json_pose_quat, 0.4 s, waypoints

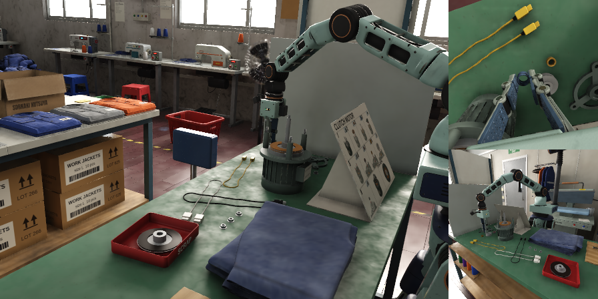R 623 -238 84, 1 0 -100, -1 -100 0, 23. Base. Camera 64 1067 520, 48 -82 -31, -86 -51 5
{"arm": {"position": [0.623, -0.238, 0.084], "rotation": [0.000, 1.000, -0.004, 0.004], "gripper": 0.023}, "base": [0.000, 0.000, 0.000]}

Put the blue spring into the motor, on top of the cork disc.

{"arm": {"position": [0.587, -0.199, 0.243], "rotation": [0.000, 1.000, -0.004, 0.000], "gripper": 0.000}}
